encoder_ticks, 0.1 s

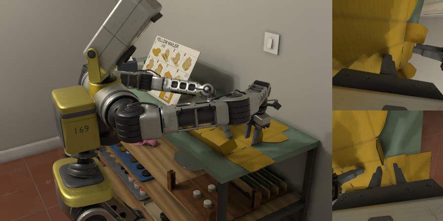R joints 94 20 -103 63 -75 77 -147, 559 -103 52, -1 14 -99, 12 -98 -14, 32. L joints 68 28 -77 74 -73 54 -154, 535 9 16, 6 -72 -69, -11 -69 72, 0. Torso joints 349. Base. Camera -252 -1132 751, 37 83 -41, 91 -42 -3
3117,2276,874,2759,1200,2921,379,32,2819,2367,1170,2886,1216,2661,295,0,349,0,0,2048

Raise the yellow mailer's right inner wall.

3133,2364,846,2865,1199,2896,384,72,2814,2360,1164,2877,1210,2657,292,0,349,0,0,2048
